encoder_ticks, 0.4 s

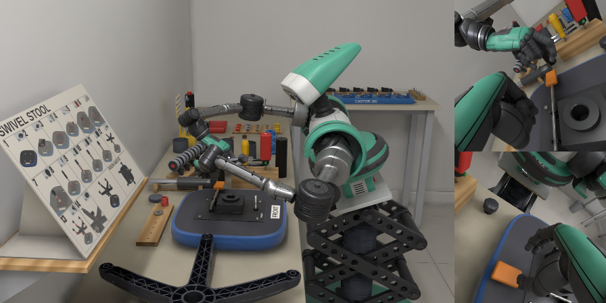R joints 119 2 -92 58 134 -110 -109, 490 52 156, -3 -1 -100, -99 11 3, 43, tips 15 20 124, 23 77 126, 6 78 125, -10 40 65, -21 39 59. L joints 73 76 -43 111 127 -63 -52, 507 200 157, 8 -32 -94, -22 92 -33, 0, tips 21 -44 80, 18 -48 125, 7 -44 74, -10 -40 66, -22 -39 59. Torso joints 94. Base. Camera 292 1680 777, 10 -94 -32, -99 -10 -2
3406,2066,1004,2708,3578,796,806,43,15,20,124,23,77,126,6,78,125,-10,40,65,-21,39,59,2874,2912,1557,3308,3494,1326,1461,0,21,-44,80,18,-48,125,7,-44,74,-10,-40,66,-22,-39,59,94,0,0,2048

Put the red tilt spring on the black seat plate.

3453,2138,1037,2864,3653,943,1056,48,15,15,124,23,78,126,6,78,125,-10,40,67,-22,39,60,2874,2912,1556,3308,3493,1326,1461,0,21,-44,81,18,-48,125,7,-44,74,-10,-40,67,-22,-39,60,94,0,0,2048
